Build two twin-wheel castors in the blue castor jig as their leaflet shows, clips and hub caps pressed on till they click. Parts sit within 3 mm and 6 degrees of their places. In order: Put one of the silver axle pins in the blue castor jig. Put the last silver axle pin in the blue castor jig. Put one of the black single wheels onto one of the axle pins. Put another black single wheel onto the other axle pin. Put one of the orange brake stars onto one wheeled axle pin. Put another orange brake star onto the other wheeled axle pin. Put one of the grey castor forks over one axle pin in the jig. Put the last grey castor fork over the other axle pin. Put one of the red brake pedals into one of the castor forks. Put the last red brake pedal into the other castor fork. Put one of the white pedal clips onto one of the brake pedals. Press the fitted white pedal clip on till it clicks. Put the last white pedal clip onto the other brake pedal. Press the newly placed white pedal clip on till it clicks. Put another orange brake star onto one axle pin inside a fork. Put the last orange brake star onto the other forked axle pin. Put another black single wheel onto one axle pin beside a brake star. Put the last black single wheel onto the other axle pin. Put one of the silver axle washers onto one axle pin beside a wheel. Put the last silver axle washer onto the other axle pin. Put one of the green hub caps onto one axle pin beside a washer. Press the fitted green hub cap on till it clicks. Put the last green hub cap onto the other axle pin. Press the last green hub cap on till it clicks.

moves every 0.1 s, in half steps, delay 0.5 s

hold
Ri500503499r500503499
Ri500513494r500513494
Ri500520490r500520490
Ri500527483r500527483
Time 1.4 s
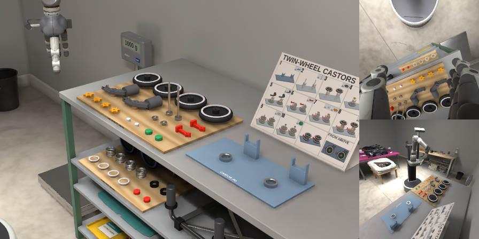C526 R387669716500600500483500599152t500408676i530590678m500590678r470590678e298575682

Ri500521485r500521485
Ri500514489r500514489
Ri500507494r500507494
hold
Rt500501500m500499500
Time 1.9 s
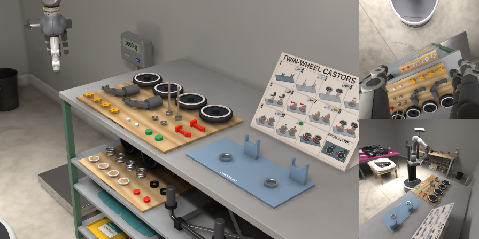C526 R387669716500600500483500599152t500408676i530606671m500590678r470606671e298575682

Rt500509500m500491500
R500498500t500512500m500488500
Rt500511499m500489499
R500498500t500509499m500490499
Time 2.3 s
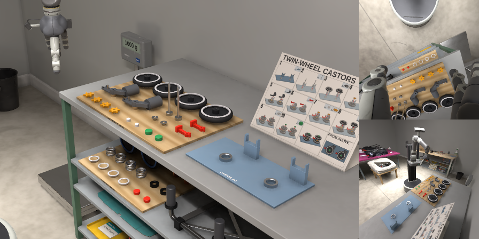C526 R387669716500600500483500599152t500407676i530624657m500590678r470624657e298575682

Rt500507500m500489500
Rt500507500m500488500
Rt500507500m500488500
Rt500507500m500488500
Rt500508500m500488500
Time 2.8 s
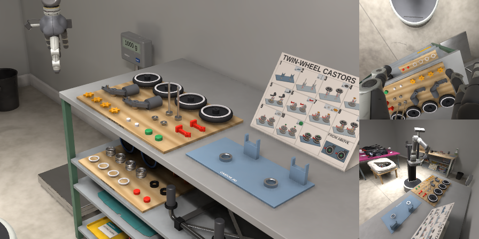C526 R387669716500600500483500599136t500419676i530624657m500578678r470624657e298575682

Rt500508499m500488500
Rt500509500m500488500
R500496500t500509500m500488500
R500484500t500510500m500488500e500484500
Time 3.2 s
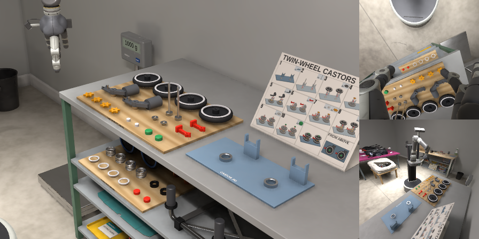C526 R387669716500600500483500599117t500426676i530624657m500566678r470624657e298575682

R500470500t500510500m500488500e500468500
R500458500t500510500m500488500e500460500
R500450500t500510500m500488500e498460500
R500452500t500511500m500489500e498460500
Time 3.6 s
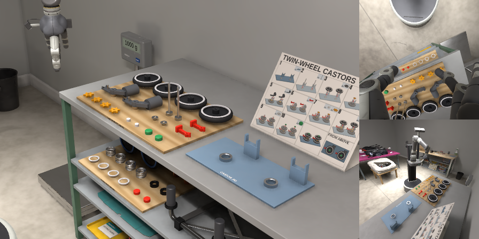C526 R387669716500600500483500599090t500436676i530624657m500549678r470624657e298575682

R500456498t500512500m500495500e498460500
R500460498t500512500m500496500e500460500
R500462500t500512500e500460500
R500462500t500513500e502460500
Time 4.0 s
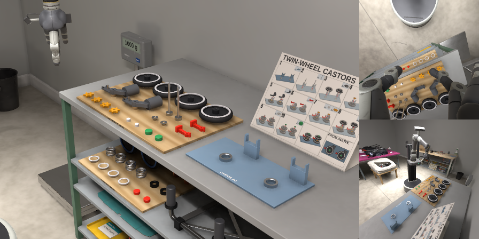C526 R387663717500600500483500599065t500447676i530624657m500535678r470624657e298569682

R500460500t500505500m500499500e500460500
R500462500t500508497i500497502m500486495r500497502e500460500
R500462500t500519493i500493506m500469487r500493506e500460500
R500464500t500502500i500501499m500499500r500501499e500460500
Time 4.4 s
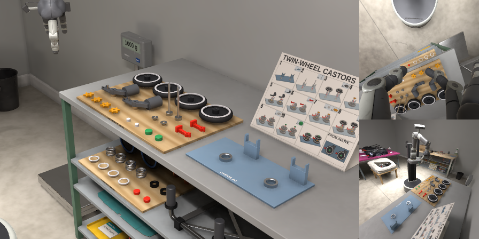C526 R387654716500600500483500599045t500457676i530624657m500526678r470624657e297560681

R500472500t500510498i500498502m500494498r500498502e502460500
R500486500t500495503i500504497m500519507r500504497e502474500
R500496500
hold
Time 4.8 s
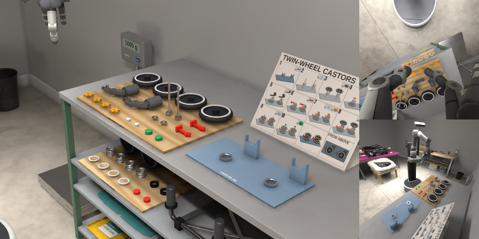C526 R387644716500600500483500599028t500470676i530624658m500521677r470624658e297551681

hold
hold
hold
B502500497
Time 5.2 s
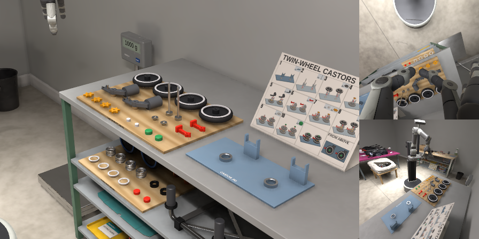C526 R387638716500600500483500599008t500479674i530622659m500511674r470622659e298543682

B505500491
B510500483
B515500474
R502500498 B519499466
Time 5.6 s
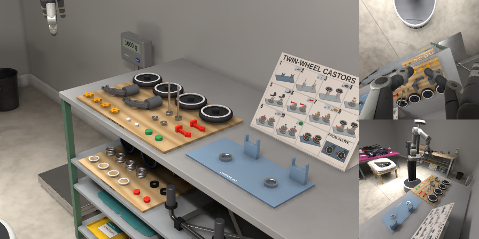C526 R387638716500600500483500599026t500474676i530625657m500523678r470625657e298544682

B523499459
R500500496 B528499454
B532499447
B535498440
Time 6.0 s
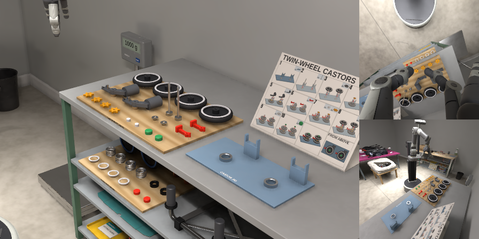C526 R390638714500600500486500599026t500474676i530625657m500523678r470625657e300543681

B537498434
B540497431
B543497427
R502500498 B545497424
